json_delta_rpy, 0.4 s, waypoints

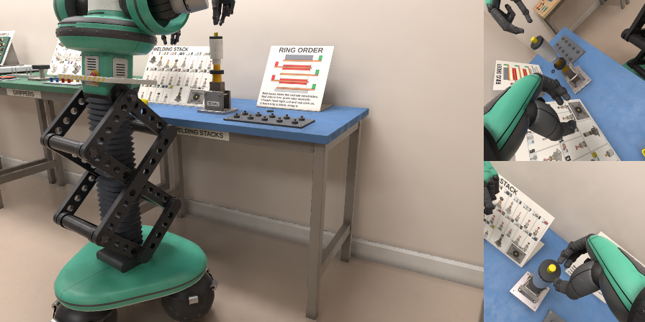R 459 -64 1115, -5 18 -98, 94 35 1, 26, tips 15 27 124, 24 67 125, 7 67 126, -10 40 66, -22 39 60. L 456 217 1040, 0 0 -100, 0 100 0, 36, tips 15 -21 124, 24 -73 126, 6 -72 125, -10 -40 66, -21 -39 60. Base. Camera -790 -1147 1049, 76 58 -30, 61 -79 -1

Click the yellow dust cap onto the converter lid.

{"right": {"position": {"x": -50.2, "y": -79.4, "z": 20.6}, "rotation": {"roll": -0.1, "pitch": 0.4, "yaw": 0.1}, "thumb": {"thumb_x": 0.2, "thumb_y": 0.2, "thumb_z": 0.0}, "index": {"index_x": -0.1, "index_y": -0.5, "index_z": 0.0}, "middle": {"middle_x": -0.1, "middle_y": -0.3, "middle_z": 0.0}, "ring": {"ring_x": 0.0, "ring_y": 0.0, "ring_z": 0.3}, "little": {"little_x": 0.4, "little_y": 0.1, "little_z": -0.5}}, "left": {"position": {"x": -0.8, "y": -1.4, "z": 0.4}, "rotation": {"roll": 0.1, "pitch": 0.0, "yaw": 0.0}, "thumb": {"thumb_x": -0.1, "thumb_y": 0.2, "thumb_z": 0.0}, "ring": {"ring_x": 0.0, "ring_y": -0.1, "ring_z": -0.2}, "little": {"little_x": 0.3, "little_y": 0.0, "little_z": 0.0}}, "base": {"forward": 0.0, "left": 0.5, "turn_left": 0.0}}
